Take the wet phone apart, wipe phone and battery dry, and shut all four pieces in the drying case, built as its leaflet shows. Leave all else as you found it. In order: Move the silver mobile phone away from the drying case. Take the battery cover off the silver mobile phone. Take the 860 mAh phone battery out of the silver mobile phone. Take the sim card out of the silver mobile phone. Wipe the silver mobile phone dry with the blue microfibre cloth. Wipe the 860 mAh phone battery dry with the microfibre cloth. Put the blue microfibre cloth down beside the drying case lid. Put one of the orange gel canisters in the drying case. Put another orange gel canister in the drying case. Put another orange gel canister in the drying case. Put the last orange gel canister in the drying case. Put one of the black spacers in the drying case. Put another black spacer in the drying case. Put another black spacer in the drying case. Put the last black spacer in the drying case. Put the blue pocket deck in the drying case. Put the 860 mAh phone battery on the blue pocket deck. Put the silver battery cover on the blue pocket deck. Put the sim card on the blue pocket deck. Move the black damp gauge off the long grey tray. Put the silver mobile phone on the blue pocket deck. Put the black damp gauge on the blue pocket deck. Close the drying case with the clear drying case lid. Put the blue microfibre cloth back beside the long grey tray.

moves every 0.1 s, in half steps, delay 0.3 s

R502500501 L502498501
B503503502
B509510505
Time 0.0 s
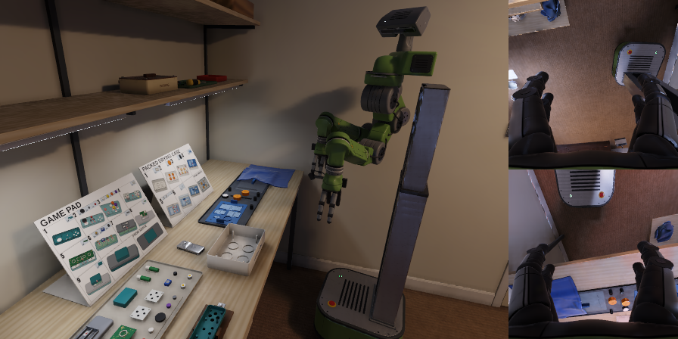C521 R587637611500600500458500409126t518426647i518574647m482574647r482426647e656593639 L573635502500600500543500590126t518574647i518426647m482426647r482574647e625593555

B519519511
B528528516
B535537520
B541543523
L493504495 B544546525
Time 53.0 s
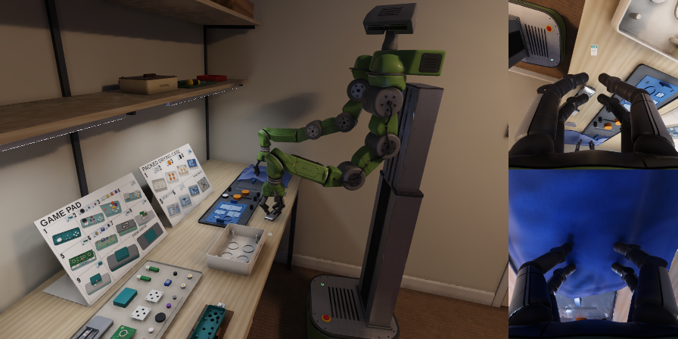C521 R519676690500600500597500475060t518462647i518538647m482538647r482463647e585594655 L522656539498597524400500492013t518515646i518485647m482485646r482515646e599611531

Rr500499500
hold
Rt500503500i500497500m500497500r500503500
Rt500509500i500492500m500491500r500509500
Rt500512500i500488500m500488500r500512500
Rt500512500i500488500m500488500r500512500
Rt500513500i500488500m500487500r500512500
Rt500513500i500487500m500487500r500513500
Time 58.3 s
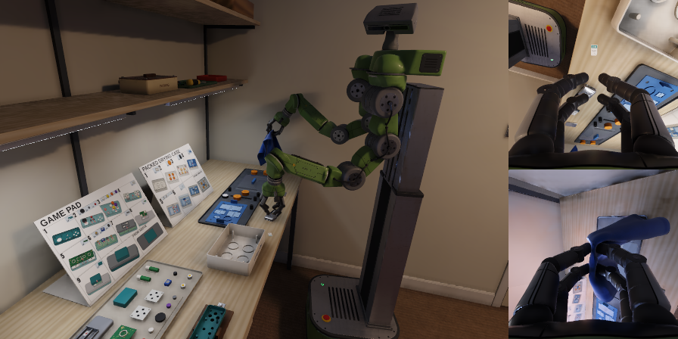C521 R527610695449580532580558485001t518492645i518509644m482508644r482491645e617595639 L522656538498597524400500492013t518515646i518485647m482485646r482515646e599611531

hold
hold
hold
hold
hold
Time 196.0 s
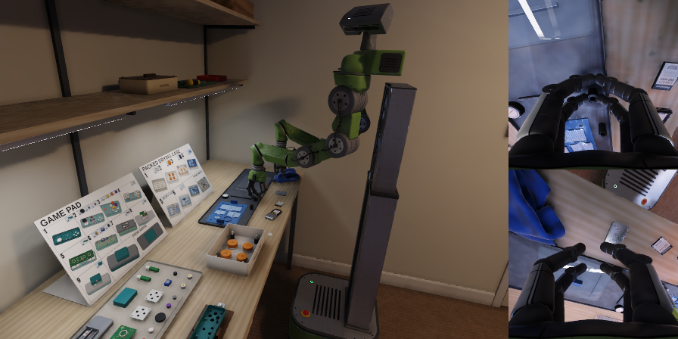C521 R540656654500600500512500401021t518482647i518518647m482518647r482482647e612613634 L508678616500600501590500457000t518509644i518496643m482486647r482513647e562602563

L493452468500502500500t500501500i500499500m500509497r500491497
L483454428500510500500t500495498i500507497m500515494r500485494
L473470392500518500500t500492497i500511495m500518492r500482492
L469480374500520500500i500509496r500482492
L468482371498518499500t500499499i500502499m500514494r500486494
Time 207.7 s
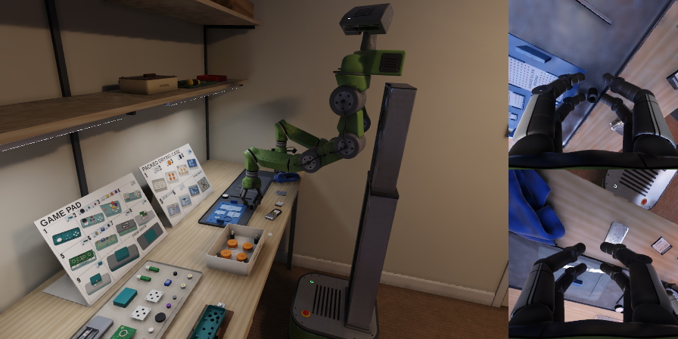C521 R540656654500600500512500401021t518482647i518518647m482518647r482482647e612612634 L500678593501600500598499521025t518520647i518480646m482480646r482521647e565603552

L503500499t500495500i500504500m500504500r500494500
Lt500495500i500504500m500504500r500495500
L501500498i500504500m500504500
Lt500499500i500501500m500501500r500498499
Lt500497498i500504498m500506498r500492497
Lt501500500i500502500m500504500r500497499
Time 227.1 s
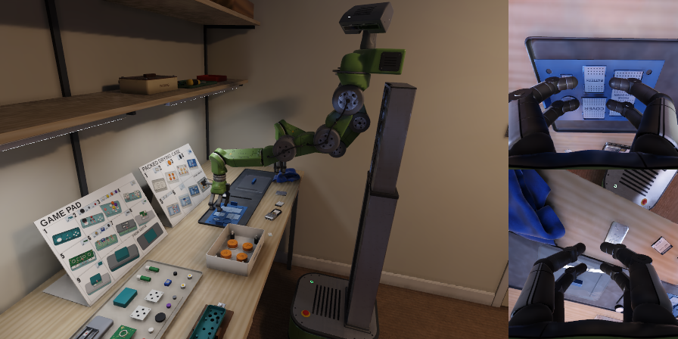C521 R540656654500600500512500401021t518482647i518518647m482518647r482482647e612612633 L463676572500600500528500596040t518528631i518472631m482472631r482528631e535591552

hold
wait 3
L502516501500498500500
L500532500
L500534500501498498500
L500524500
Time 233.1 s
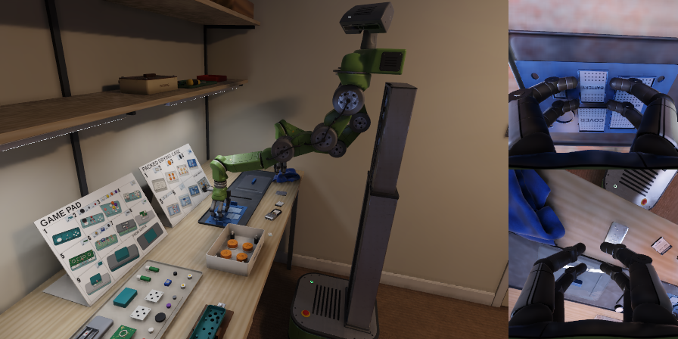C521 R540656654500600500512500401021t518482647i518518647m482518647r482482647e612612633 L464684573500600501526499597041t518528629i518472631m482472631r482528630e533592553

Lt500495501i500505500m500505500r500495500
hold
Li500505500m500505500r500495500
Lt500502500i500501500m500501500r500499500
Lt500498499i500506498m500506498r500495498
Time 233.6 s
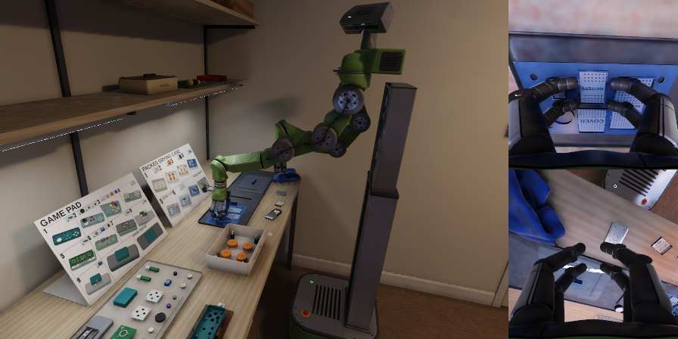C521 R540656654500600500512500401021t518482647i518518647m482518647r482482647e612612633 L464684573500600501526499597035t518525630i518474631m482474631r482525630e533592553

hold
Lt500498499
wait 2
L504502499
L504498499
L504496499
L503492499r500494498
L503490499t500497499i500506498m500506498r500493498
L503488499t500496498m500507497r500492497
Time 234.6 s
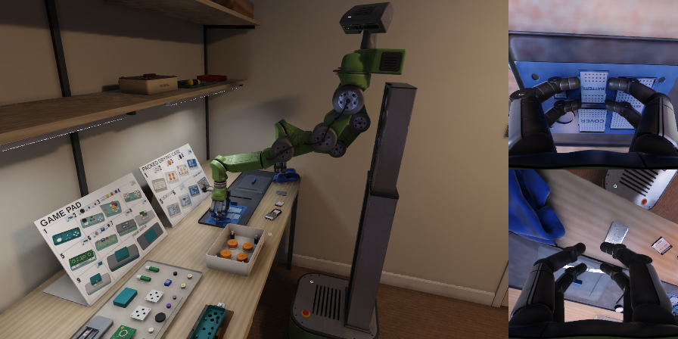C521 R540656654500600500512500401021t518482647i518518647m482518647r482482647e612612633 L464684572500600500526500597034t518526630i518475630m482475630r482525630e533592553

L502486501i500507497m500508497r500491496
L502486501t500495498i500508497r500490496
L502488501i500509496m500510496r500489495
L503490499t500494497i500510496
L503492499t500493497i500511495m500511495r500488494
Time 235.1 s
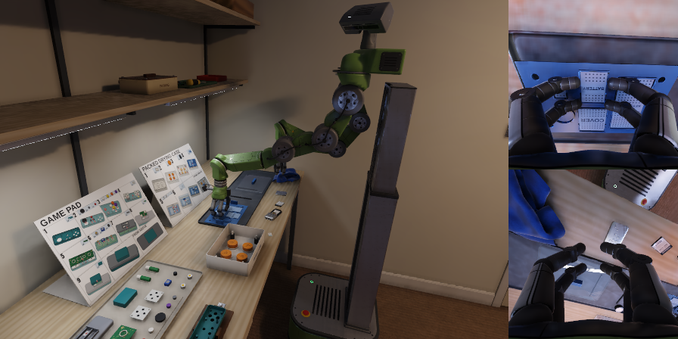C521 R540656654500600500512500401021t518482647i518518647m482518647r482482647e612612633 L464681572500600500526500597034t518526630i518475630m482475631r482525631e534592553

L503496499i500512495m500512495r500487494
Lt500492496m500513494r500486493
Li500514494m500514494r500485493
hold
Lt500491496i500515493m500516493r500483492
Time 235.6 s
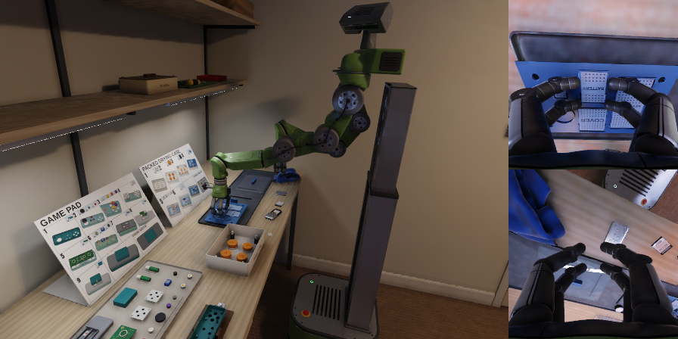C521 R540656654500600500512500401021t518482647i518518647m482518647r482482647e612612633 L464680572500600500526500597034t518525630i518475630m482475631r482525631e535592553

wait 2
L504470495
L507442488500502500500
L511432470500514500500e526502482
L518444456500528500500t500490495i500516493m500517492r500482491
L517464457500548500500
L512482466499564497500
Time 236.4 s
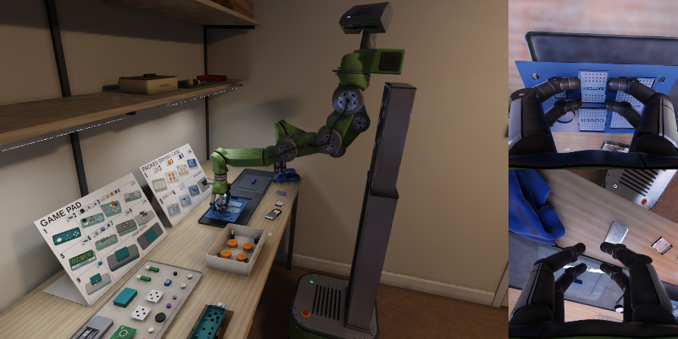C521 R539656654500600500512500401021t518482647i518518647m482518647r482482647e612612633 L465671570500600500529500596034t518525630i518475630m482475631r482525631e539592550

L513492464499570497500
L514492456500572500500
L519494447500572500500
L523494442500572500500
L523494442498572499500
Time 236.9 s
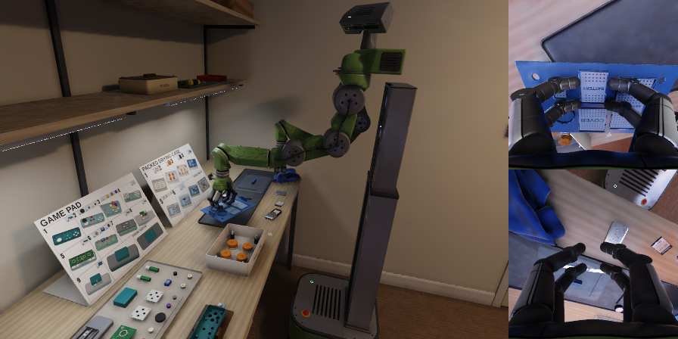C521 R539656654500600500512500401021t518482647i518518647m482518647r482482647e612612633 L468666559500600500575500566034t518525630i518475630m482475631r482525631e545595545

L521494442498572499500
L520496444501572498500
L522498444501572498500
L520496444498572499500
L523496442498572499500
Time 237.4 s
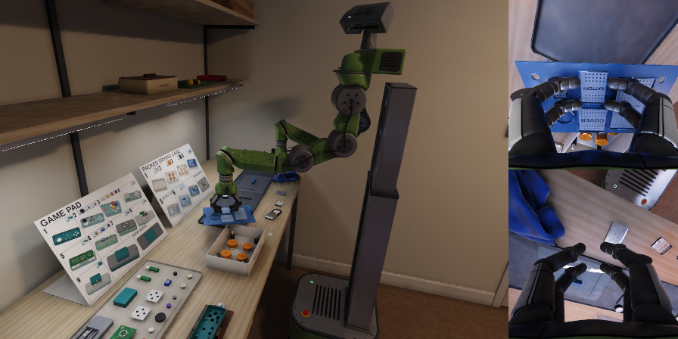C521 R540656654500600500512500401021t518482647i518518647m482518647r482482647e612612633 L474665544500600501600500506034t518525630i518475630m482475631r482525631e551599539

L521494442500572500500
L522494444500572500500
L520494444498570499500
L520496444498570499500
Re497498501 L520494444500572500500e512518485
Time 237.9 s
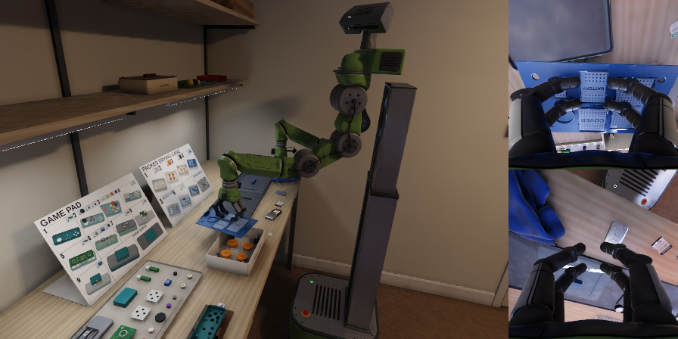C521 R540656654500600500512500401021t518482647i518518647m482518647r482482647e612612633 L479664529500600501582500443034t518525630i518475630m482475631r482525631e556602535

L522494444500572500500
L521494442497572501500
L521494442497572501500
L522496444498572499500
L521496448498570499500
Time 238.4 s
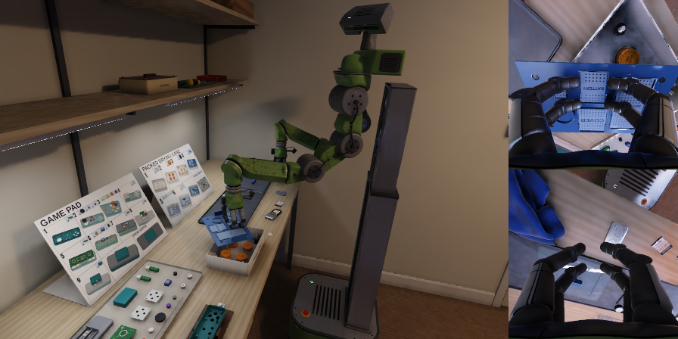C521 R539656654500600500512500401021t518482647i518518647m482518647r482482647e612612633 L484663513500600500530500405034t518525630i518475630m482475631r482525631e559605531

L515502459500558500500
L513510471500540500500
L508516484498522499500
L505518493
L503510499499500502500
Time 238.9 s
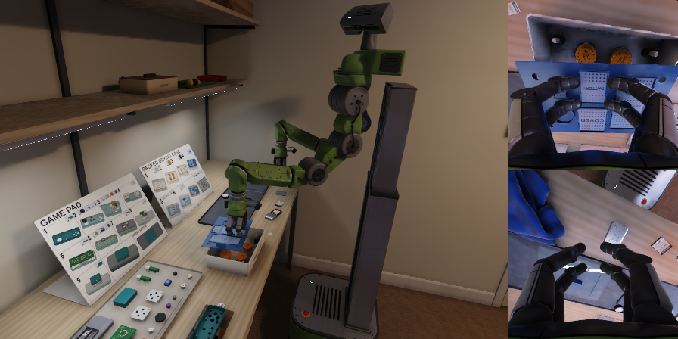C521 R540656654500600500512500401021t518482647i518518647m482518647r482482647e612612633 L488664501501600500476501403034t518525630i518475630m482475631r482525631e560607527

hold
hold
hold
L502498501
hold
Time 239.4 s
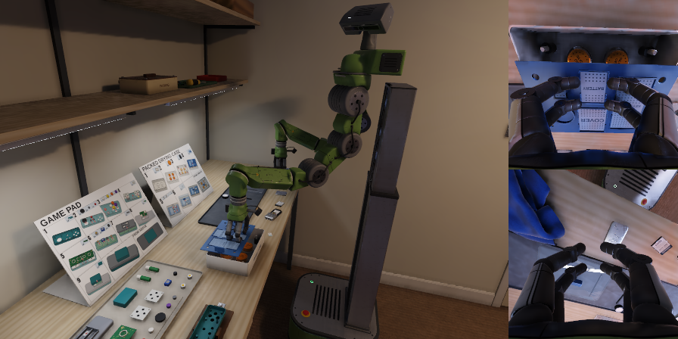C521 R540656654500600500512500401021t518482647i518518647m482518647r482482647e612612633 L489667500500600500473500404034t518525630i518475630m482475631r482525631e561608527

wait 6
L501496503
hold
hold
hold
L518500496
L532504493501500503500
L539510491501500504500
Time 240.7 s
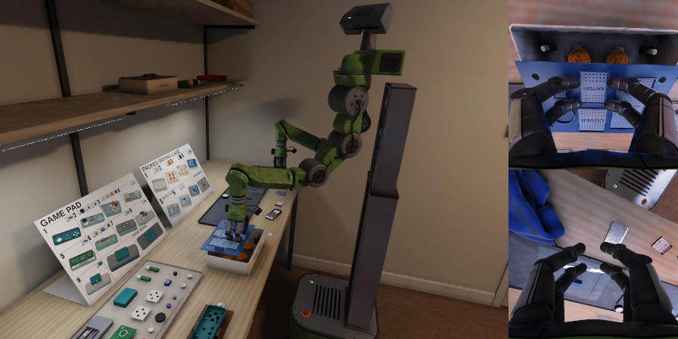C521 R540656654500600500512500401021t518482647i518518647m482518647r482482647e612612633 L488667500500600500473500404034t518525630i518475630m482475631r482525631e560608527

L538518490
L525528494
L511534500
L502528501
L500520500
